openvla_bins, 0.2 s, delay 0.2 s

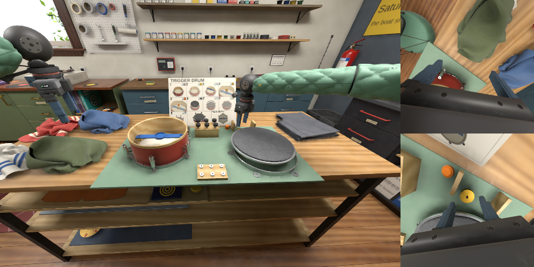R 232 -62 757, 0 84 54, 74 -36 57, 54. L -483 -76 495, 0 85 53, -48 -47 74, 110. Base. Head 1 32. Camera 423, 0 -84 -54

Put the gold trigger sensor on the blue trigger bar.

128 129 129 128 128 128 126 128 128 128 128 128 128 255 128 128 128 128 128
